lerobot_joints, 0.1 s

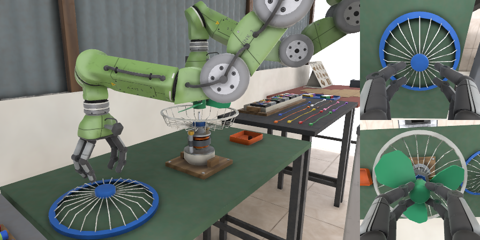R joints -32 -15 59 73 109 161 52, 412 8 1001, 0 0 -100, 2 100 0, 19, tips 19 -18 145, 18 18 145, -18 17 146, -18 -18 145. L joints 27 -2 25 77 137 123 20, 439 377 858, 0 0 -100, 2 100 0, 58, tips 18 37 147, 18 -37 147, -18 -37 147, -18 37 147. Torso joints 819. Base. Camera -145 733 1143, 65 -73 -23, -75 -66 -1
{"right_j1.pos": -31.9, "right_j2.pos": -14.5, "right_j3.pos": 58.9, "right_j4.pos": 72.6, "right_j5.pos": 108.7, "right_j6.pos": 160.6, "right_j7.pos": 51.7, "right_grip.pos": 15, "right_thumb_x.pos": 19.3, "right_thumb_y.pos": -17.6, "right_thumb_z.pos": 145.1, "right_index_x.pos": 18.4, "right_index_y.pos": 17.7, "right_index_z.pos": 145.4, "right_middle_x.pos": -18.4, "right_middle_y.pos": 17.3, "right_middle_z.pos": 145.7, "right_ring_x.pos": -18.4, "right_ring_y.pos": -18.2, "right_ring_z.pos": 145.1, "left_j1.pos": 26.6, "left_j2.pos": -2.2, "left_j3.pos": 24.9, "left_j4.pos": 76.8, "left_j5.pos": 137.5, "left_j6.pos": 123.1, "left_j7.pos": 19.7, "left_grip.pos": 46, "left_thumb_x.pos": 18.1, "left_thumb_y.pos": 37.0, "left_thumb_z.pos": 146.7, "left_index_x.pos": 18.4, "left_index_y.pos": -36.8, "left_index_z.pos": 146.7, "left_middle_x.pos": -18.4, "left_middle_y.pos": -36.6, "left_middle_z.pos": 146.6, "left_ring_x.pos": -18.4, "left_ring_y.pos": 36.8, "left_ring_z.pos": 146.7, "t1.pos": 818.8, "forward.pos": 0.0, "left.pos": 0.0, "turn_left.pos": 0.0}

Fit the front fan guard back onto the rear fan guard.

{"right_j1.pos": -31.8, "right_j2.pos": -13.9, "right_j3.pos": 55.9, "right_j4.pos": 74.9, "right_j5.pos": 110.2, "right_j6.pos": 159.1, "right_j7.pos": 53.1, "right_grip.pos": 4, "right_thumb_x.pos": 18.0, "right_thumb_y.pos": 19.0, "right_thumb_z.pos": 122.3, "right_index_x.pos": 20.4, "right_index_y.pos": -33.3, "right_index_z.pos": 105.4, "right_middle_x.pos": -16.4, "right_middle_y.pos": -34.7, "right_middle_z.pos": 102.7, "right_ring_x.pos": -16.4, "right_ring_y.pos": 31.8, "right_ring_z.pos": 106.1, "left_j1.pos": 26.8, "left_j2.pos": -1.9, "left_j3.pos": 23.3, "left_j4.pos": 76.3, "left_j5.pos": 139.1, "left_j6.pos": 120.3, "left_j7.pos": 21.1, "left_grip.pos": 46, "left_thumb_x.pos": 18.1, "left_thumb_y.pos": 37.1, "left_thumb_z.pos": 146.7, "left_index_x.pos": 18.4, "left_index_y.pos": -37.1, "left_index_z.pos": 146.7, "left_middle_x.pos": -18.4, "left_middle_y.pos": -36.6, "left_middle_z.pos": 146.6, "left_ring_x.pos": -18.4, "left_ring_y.pos": 37.1, "left_ring_z.pos": 146.7, "t1.pos": 818.7, "forward.pos": 0.1, "left.pos": 0.0, "turn_left.pos": 0.0}
